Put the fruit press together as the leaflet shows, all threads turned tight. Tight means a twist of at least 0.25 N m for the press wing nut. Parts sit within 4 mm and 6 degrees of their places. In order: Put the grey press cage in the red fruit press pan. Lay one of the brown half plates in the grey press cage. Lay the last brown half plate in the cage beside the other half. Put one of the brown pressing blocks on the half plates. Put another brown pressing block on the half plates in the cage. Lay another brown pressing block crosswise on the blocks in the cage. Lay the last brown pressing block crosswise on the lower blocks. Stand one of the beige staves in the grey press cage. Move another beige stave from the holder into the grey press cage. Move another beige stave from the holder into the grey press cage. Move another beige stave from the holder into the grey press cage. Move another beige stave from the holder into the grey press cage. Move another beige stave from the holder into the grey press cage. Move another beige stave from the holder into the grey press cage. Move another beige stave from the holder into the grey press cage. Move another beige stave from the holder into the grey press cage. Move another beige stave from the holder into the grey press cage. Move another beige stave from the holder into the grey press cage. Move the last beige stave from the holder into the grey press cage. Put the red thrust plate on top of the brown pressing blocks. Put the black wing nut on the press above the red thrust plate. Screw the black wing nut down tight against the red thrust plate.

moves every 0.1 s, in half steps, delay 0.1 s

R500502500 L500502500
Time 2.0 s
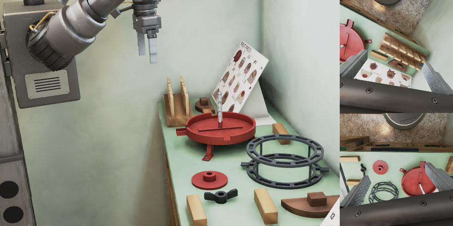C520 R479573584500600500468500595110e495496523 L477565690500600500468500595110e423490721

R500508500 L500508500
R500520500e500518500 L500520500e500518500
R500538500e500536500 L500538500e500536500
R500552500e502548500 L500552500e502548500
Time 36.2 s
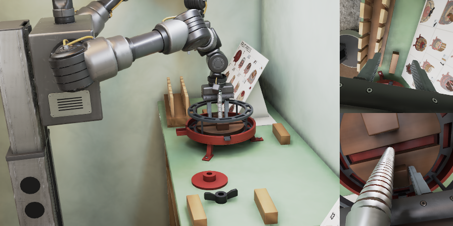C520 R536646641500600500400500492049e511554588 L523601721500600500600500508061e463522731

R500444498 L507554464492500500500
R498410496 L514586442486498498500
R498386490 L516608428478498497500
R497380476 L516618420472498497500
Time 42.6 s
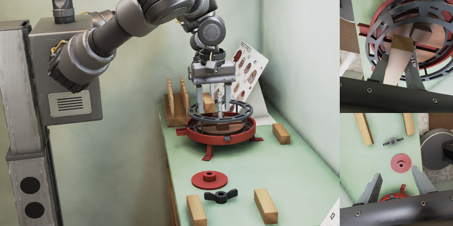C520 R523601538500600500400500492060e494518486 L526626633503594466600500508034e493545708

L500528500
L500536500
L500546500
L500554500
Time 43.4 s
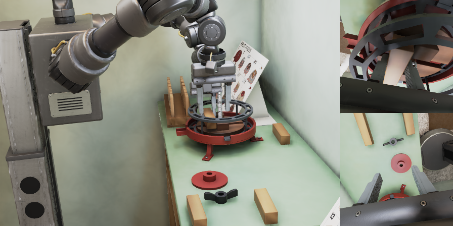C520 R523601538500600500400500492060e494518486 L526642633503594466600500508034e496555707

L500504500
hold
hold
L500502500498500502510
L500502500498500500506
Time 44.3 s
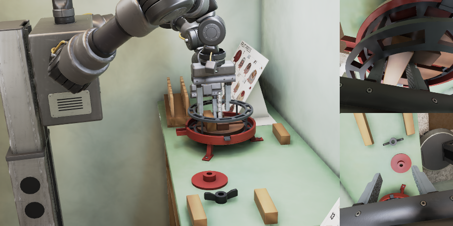C520 R523601539500600500400500492060e494518486 L526643633502594466600500508040e496556707

R533524543496472502500 L500444500
R554538570492450504500 L502410502
R568546588490430504500e570502624 L502388504
R573550596488414504500e566506640 L500388510
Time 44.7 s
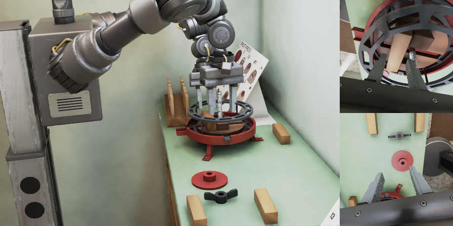C520 R533608551498600495408496461051e506518503 L526626633503594466600500508040e493545708

R571548592488406500500e554510642 L497406520502500500521
R568546586486404498500e540514631 L497440552504500502500
R568542582486402496500 L497464588508500502500
R566542580488402494500e525532601 L497480618512500502500e452472555
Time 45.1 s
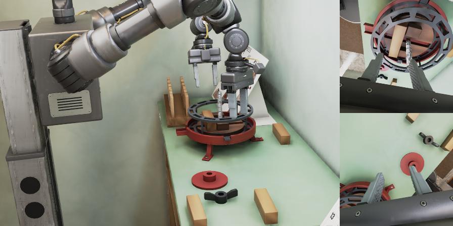C520 R547617569504599486452489413051e515521531 L526611643502595468600500509061e487535714

R566540582488402492500e520538585 L496484632514500500500e448470553
R566540578490402488500e518544569 L494484636516500500500e449470547
R566538578492402486500e519548553 L494482634518500503500
R566538578494402486500e517548538 L496482634520500503500
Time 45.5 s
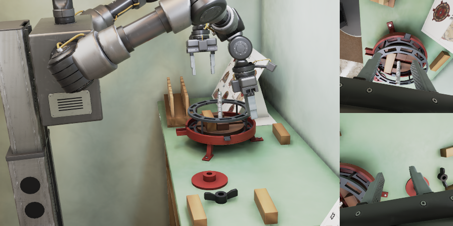C520 R560625585520597487518483403051e519530547 L525608670502598478600500509061e476529724

R566540582496402484500 L496482634522500503500
R568542586498402484500 L496484638522500501500e461468519
R567542592501402482500e513552520 L496484638520500501500e462466513
R569542596504404484500e518572513 L496484634516500500500e468474511
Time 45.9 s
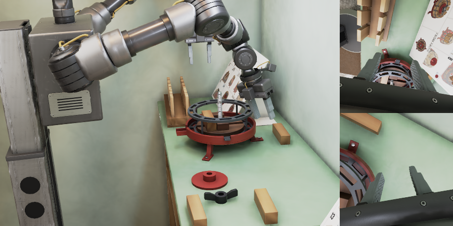C520 R574633603533594504573477436051e521539554 L524604698501600491600500509061e468523729

R573548600506404484500e515586522 L496484628516500500500e474484511
R575554602508412486500e509594542 L499486604512500500500
R569556596508424488500e496604570 L500492574508500500500
R556550578506444492500e484602580 L499496542
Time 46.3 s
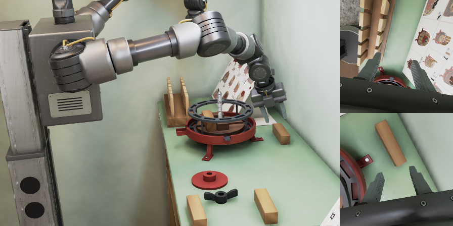C520 R588644623531591528595472488051e523558563 L524601719500600499600500509061e463521731

R538540553504466494500e478588573
R519522525504484496500e483552540
R508508506
hold
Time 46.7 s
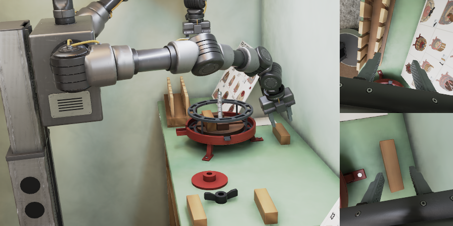C520 R593649631528590535595470503051e520570574 L523600721500600499600500509061e463521731

hold
hold
hold
hold
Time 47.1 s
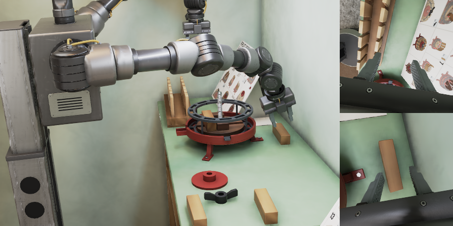C520 R593649631528589535595469503051e520570574 L523601721500600500600500509061e463521731

R500500500
hold
hold
hold
R500528500
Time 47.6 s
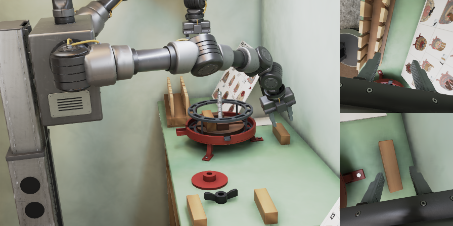C520 R593649631528589535595469503051e519571574 L523601721500600500600500509061e463521731

R500554500
R500568500
R504554500500500498460
R500534500500500498460
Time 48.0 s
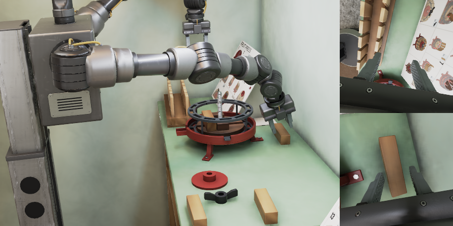C520 R593658631528590535595469503051e516581579 L523601721500600500600500509061e463521731

R500514500500500500460
R500502500500500500460
R498502500500500500490
R502510498500502500490
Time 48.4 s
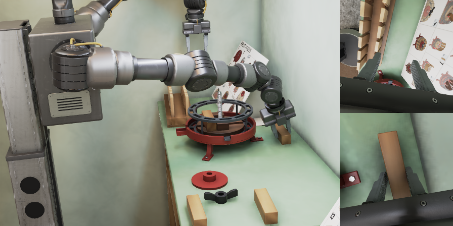C520 R593660631528589535595469503036e515583580 L523600721501600500600499509061e463521731

R504508498500502500490
R500486498500500500466
R496458498
R486418498500500500500
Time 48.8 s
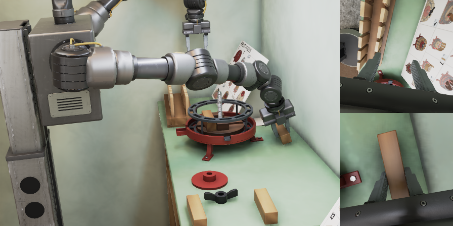C520 R593658631528590535595469503033e518578577 L523601721500600500600500509061e463521731

R468394497500500504500
R452382495500498508500
R440386494500496512500
R430394494500498516500 L500502500
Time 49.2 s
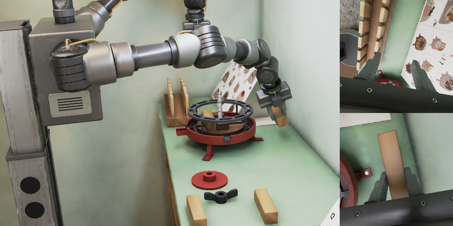C520 R586637630525590535596472503033e522555565 L523601721500600500600500509061e463521731

R420404494499498520500
R402422491499496524500
R386438491499494528500
R386456489499494528500
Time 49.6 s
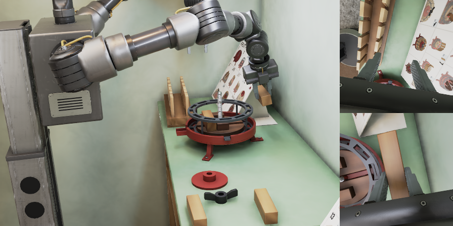C520 R569619629512593535599485505033e521540555 L523601721500600500600500509061e463521731

R398468489499496524500
R422500494498498516500
R448530497498498510500
R474550497
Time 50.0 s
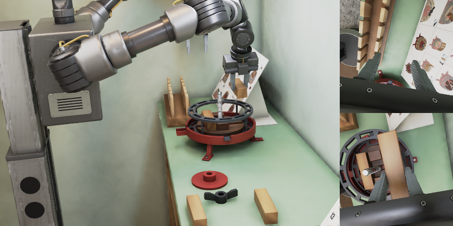C520 R551615628499594534600498508033e521538550 L523600721500600500600500509061e463521731

R492550498
R498536500
hold
hold
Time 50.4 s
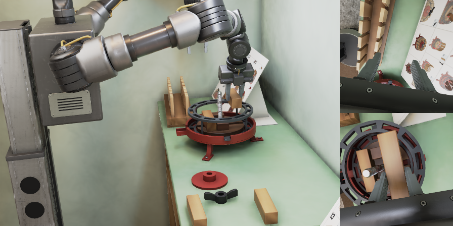C520 R549623627497594534600500508033e523542549 L524601721500600500600500509061e463521731

hold
hold
R494512498
R488522500502500502500
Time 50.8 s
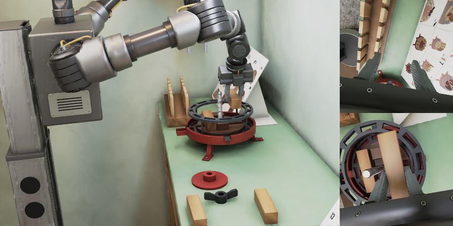C520 R548623627498594534600500508033e523542549 L523601721500600500600500509061e463521731

R490526500
R496524500
R500532500
R500542500
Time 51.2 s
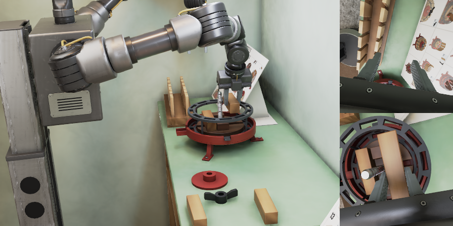C520 R547628627497594534600501508033e524546549 L523601721500600500600500509061e463521731

R500552498
R500554498
R500548500
R498536500
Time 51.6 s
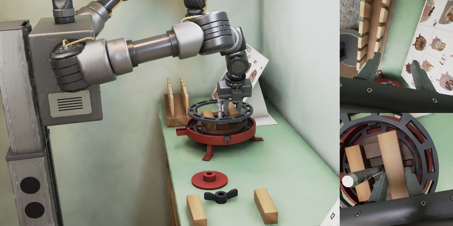C520 R547638627497594534600501508033e525553550 L523601721500600500600500509061e463521731

R498520500
hold
R500502498
hold
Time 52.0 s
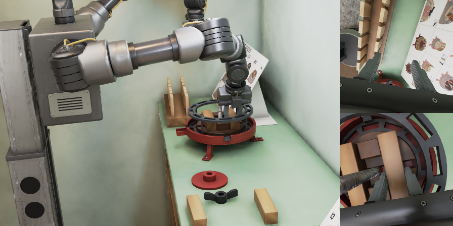C520 R547642627497594534600500508033e525555550 L523601721500600500600500509061e463521731

hold
R500504500
hold
R500506500
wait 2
R500502500500500500500
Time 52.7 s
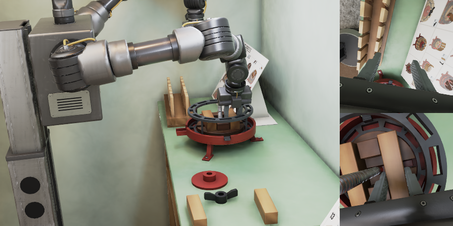C520 R547642627497594534600500508033e525555550 L523601721500600500600500509061e463521731

hold
hold
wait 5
R500502500500500500510
R500502500500500500506
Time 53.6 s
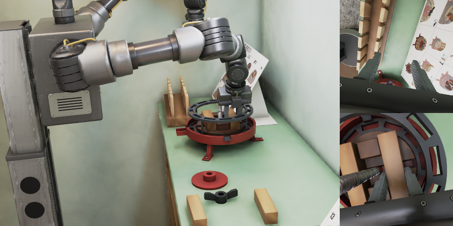C520 R547642628497594534600500508033e525555550 L523601721500600500600500509061e463521731

hold
hold
R498496500
R498474498
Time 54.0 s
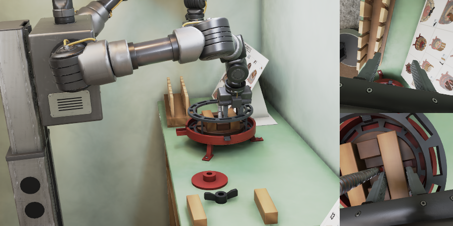C520 R547642628497594534600500508039e525555550 L523601721500600500600500509061e463521731

R500444498
R500408498
R498390500
R500392494
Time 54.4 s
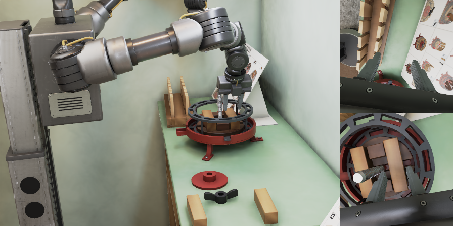C520 R547625627497594534600500508039e523544548 L523601721500600500600500509061e463521731

R500416484500500500519
R503454456498500500500
R504492426496500500500
R507522398494500502500
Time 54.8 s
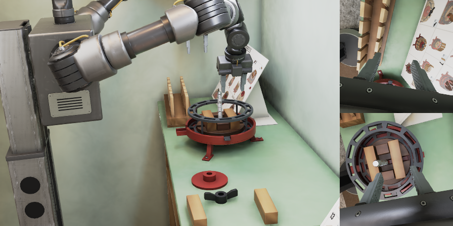C520 R547614619498594533600500508058e522536541 L523601721500600500600500509061e463521731

R507536380492502500500
R508542372490502500500
R506544372488500500500
R506544372486500500500e488504424
